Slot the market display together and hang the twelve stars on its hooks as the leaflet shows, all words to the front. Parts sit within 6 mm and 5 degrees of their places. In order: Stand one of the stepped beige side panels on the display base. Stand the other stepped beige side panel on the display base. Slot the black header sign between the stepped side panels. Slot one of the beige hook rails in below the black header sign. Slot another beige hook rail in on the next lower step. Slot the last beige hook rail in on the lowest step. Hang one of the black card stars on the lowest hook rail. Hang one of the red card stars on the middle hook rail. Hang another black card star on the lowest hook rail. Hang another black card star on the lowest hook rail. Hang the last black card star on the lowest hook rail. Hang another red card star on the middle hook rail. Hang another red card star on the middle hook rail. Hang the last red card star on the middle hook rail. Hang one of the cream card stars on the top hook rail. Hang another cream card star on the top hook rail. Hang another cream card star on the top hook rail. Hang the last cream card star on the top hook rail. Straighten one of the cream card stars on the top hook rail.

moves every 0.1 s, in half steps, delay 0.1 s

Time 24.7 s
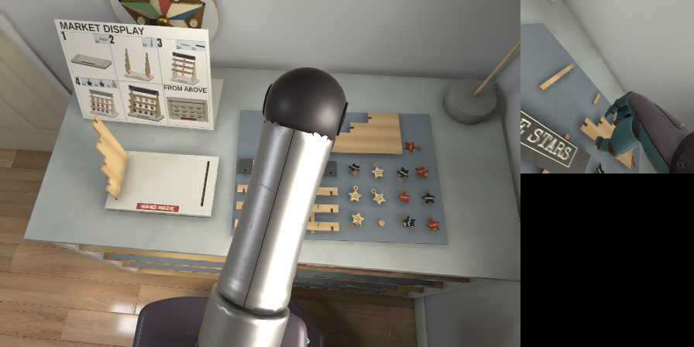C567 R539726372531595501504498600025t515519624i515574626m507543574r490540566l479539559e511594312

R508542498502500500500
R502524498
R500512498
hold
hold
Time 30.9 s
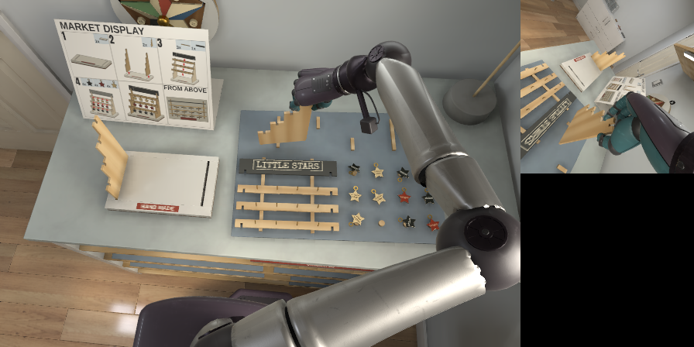C567 R517678368490596528401494488015t514525624i515565625m507545562r490542556l478541551e562610275

R292490480499382504500e393532652
R290488479499382504500e369528651
R287486477499382504500e343528647
R304490477498392502500e333524629
R335494480498410502500
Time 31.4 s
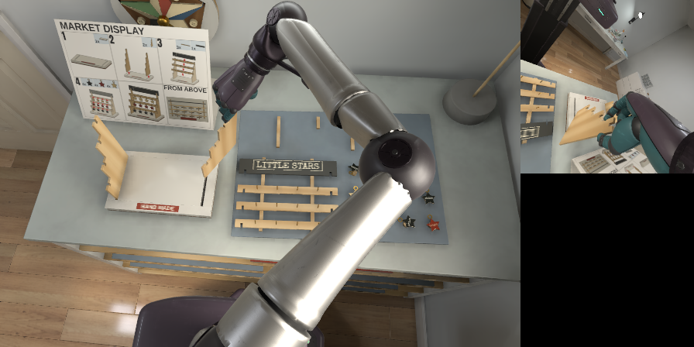C567 R475676364471595511443491418015t514525624i515565625m507545562r490542556l478541551e540616304

R378502485498434502500
R415512489498454502500
R447518492500470500500
R472522494
R489518496
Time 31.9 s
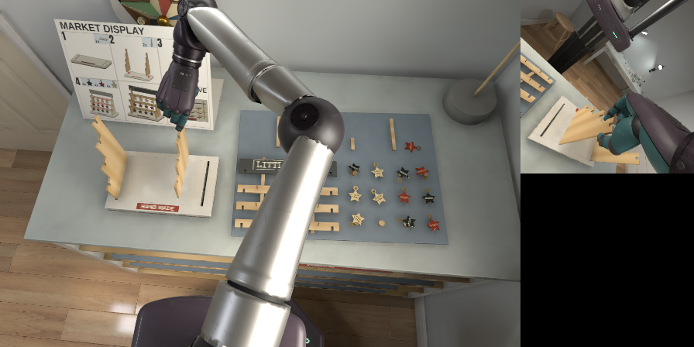C567 R449677360468595495488490401015t514525624i515565625m507545562r490542556l478541551e515619319

R500514498500498500500
R502506498
hold
hold
hold
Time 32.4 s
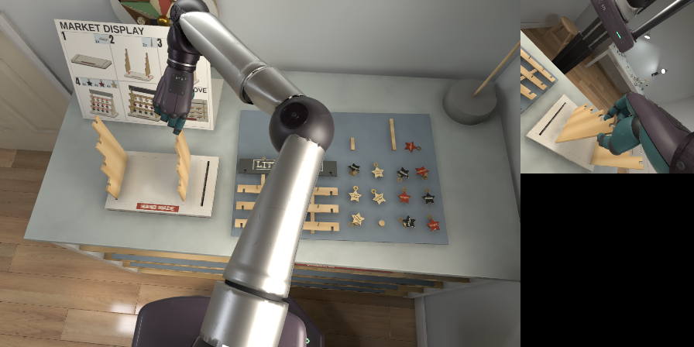C567 R447680360469595493491490401015t514525624i515565625m507545562r490542556l478541551e512621320

hold
hold
R503498497
hold
hold
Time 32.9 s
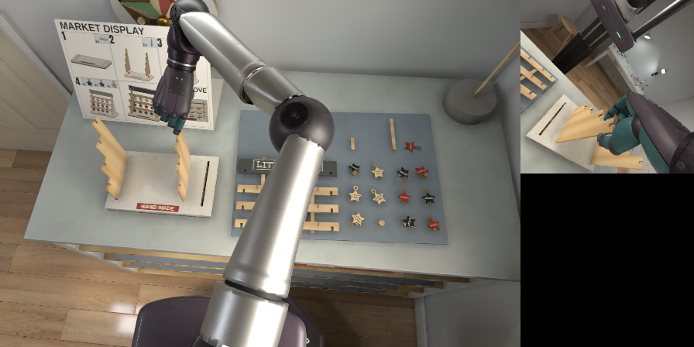C567 R447680360469595494491490401015t514525624i515565625m507545562r490542556l478541551e512621320

hold
R503506493500502502500
R504514491500504500500
R506518490
R506516492500504500500
